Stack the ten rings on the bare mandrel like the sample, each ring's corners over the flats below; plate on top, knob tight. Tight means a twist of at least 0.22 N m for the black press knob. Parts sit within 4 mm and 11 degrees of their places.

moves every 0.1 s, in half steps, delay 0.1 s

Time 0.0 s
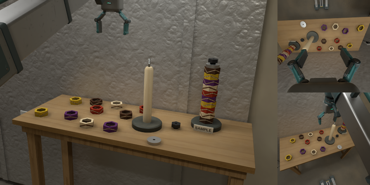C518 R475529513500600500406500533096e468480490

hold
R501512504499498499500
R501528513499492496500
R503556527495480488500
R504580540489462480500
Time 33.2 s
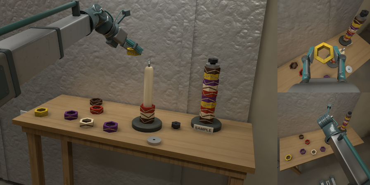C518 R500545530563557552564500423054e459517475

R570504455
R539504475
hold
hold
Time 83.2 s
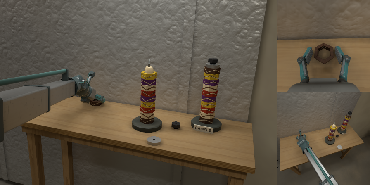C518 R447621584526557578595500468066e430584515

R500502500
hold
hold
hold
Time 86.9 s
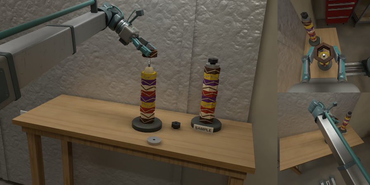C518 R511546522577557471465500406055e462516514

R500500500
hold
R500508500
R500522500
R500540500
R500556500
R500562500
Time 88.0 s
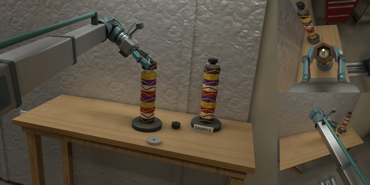C518 R511560522577557471465500406055e462530514

hold
R500504500500500500515
hold
hold
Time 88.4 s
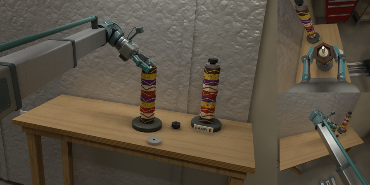C518 R511562522577557471465500406055e462531514

hold
hold
hold
hold
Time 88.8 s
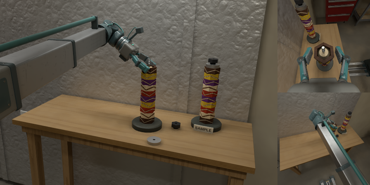C518 R511562522577557471465500406070e462531514

hold
R480500508
R460500515
R435500522
R424504521500500503500
R426514503503498509500
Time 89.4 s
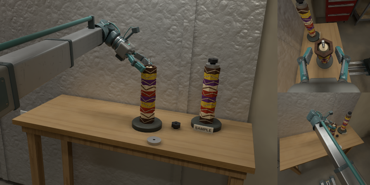C518 R504562524577557471465500406070e454531517

R433528478505498517500
R444546443509498527500
R452560416511498533500
R464568400514498539500
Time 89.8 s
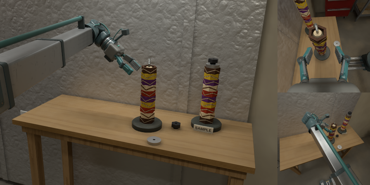C518 R493567520571566474466499406070e448532508

R477572393514502542500
R497572394515506543500
R515572399515510543500
R533570412517512542500
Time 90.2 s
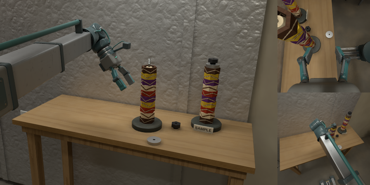C518 R490579502553582479465499406070e456534487

R548568425518514540500
R562566443518516540500
R570566457520518539500
R576564470520518539500
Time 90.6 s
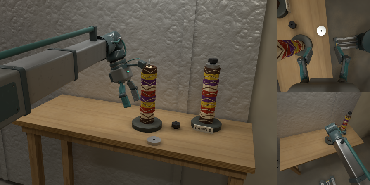C518 R498591490530594485457500410070e475539473

R577566480520520536500
R578570485521518535500
R573576490520518530500
R555570492515512522500
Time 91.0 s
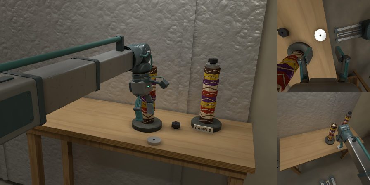C518 R511602486508599495448500415070e497547466

R534560496509508513500
R514540498
hold
hold
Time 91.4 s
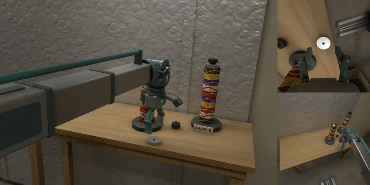C518 R517612485500600500444500417070e504554464

hold
hold
R500514500
R500530500
R500546500
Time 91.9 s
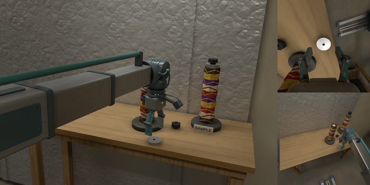C518 R517613485500600500444500417070e504556464

R500550503
R499542501
R500532500500500500475
R500518500
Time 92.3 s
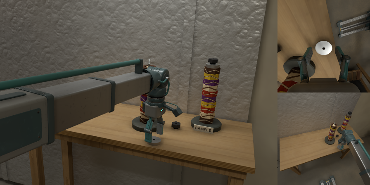C518 R516621485500600500444500417070e504562464

hold
hold
hold
hold
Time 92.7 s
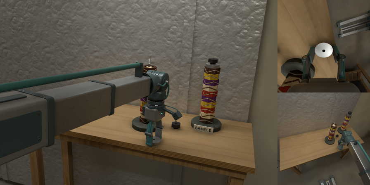C518 R517622485500600500444500417053e504563464

hold
hold
R500480500
R500456500
R500420503
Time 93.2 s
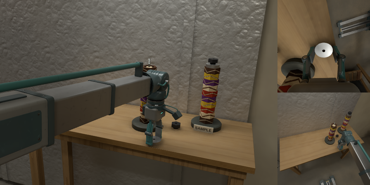C518 R517620486500600500444500417053e504561464

R498394504
R498378507499502501500
R497370508499504501500
R498368513
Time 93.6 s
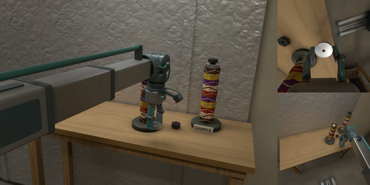C518 R516598487500600500443500418053e504544465

R497368514499504499500
R498368515499504499500
R498368515499506499500
R498368515
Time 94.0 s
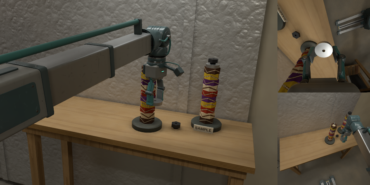C518 R516579489501600499441500419053e503525468

R498370515500506500500
R496372523
R495378532500504500500
R488394552
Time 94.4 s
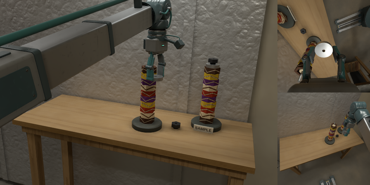C518 R515557493501600499439500421053e503505472

R480416573
R471444595500496500500
R465466612501494501500
R460486619501492501500
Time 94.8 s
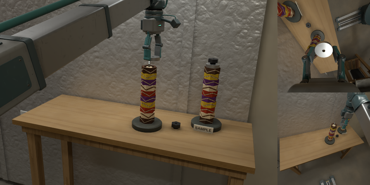C518 R511545507501600499440500420053e500495485

R460496616
R468504595501496501500
R477506570
R490504539
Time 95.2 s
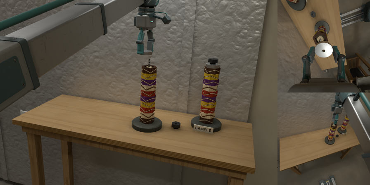C518 R505545524500600499442500419053e496494502

R495502518
hold
hold
hold
R510500490
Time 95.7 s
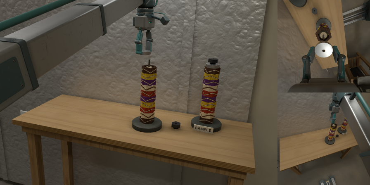C518 R505545526500600500442500419053e496494504

R522500482
R532504476
R532508476
R523514484
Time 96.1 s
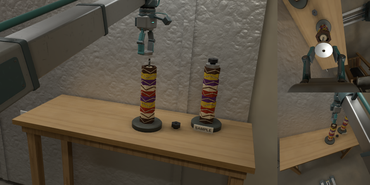C518 R508546523500600500442500419053e499495501

R512518492
R503520497
R500520500
R500514500
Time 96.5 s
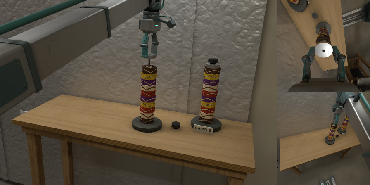C518 R510549522500600500442500419053e501498500

hold
hold
hold
R500518500
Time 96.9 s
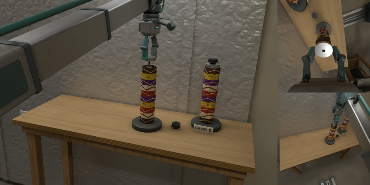C518 R510550522500600500442500419053e501499500

R500534500
R500542500
R500536500
R500520500
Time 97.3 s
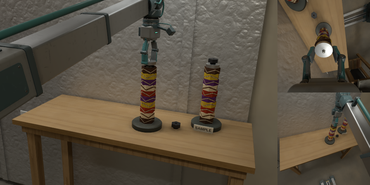C518 R511556522500600500442500419053e501504500

R500508500500500500516
R500502500
hold
hold
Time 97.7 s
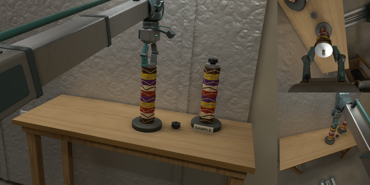C518 R510557522500600500442500419066e501505500

hold
hold
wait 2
R500480500
R501458499
